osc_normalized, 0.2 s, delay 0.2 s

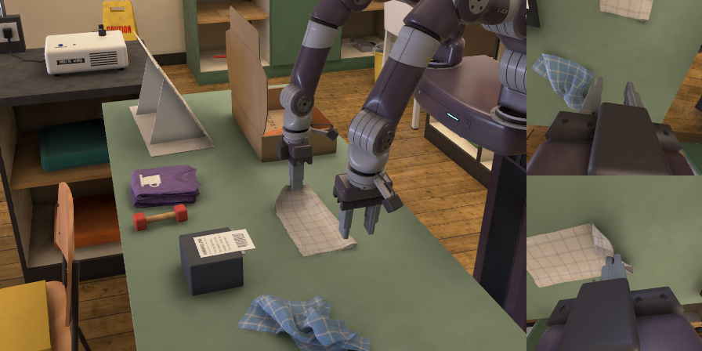R 464 -91 57, 0 0 -100, 2 -100 0, 2. L 460 283 155, -2 -20 -98, -100 -1 2, 41. Base. Camera 888 1243 815, -22 -86 -47, -97 25 -1

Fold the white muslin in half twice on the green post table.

[-0.001, 0.008, 0.010, 0.000, 0.000, 0.000, 0.91, 0.000, 0.000, 0.000, 0.000, 0.000, 0.000, 0.13, 0.000, 0.000, 0.000]
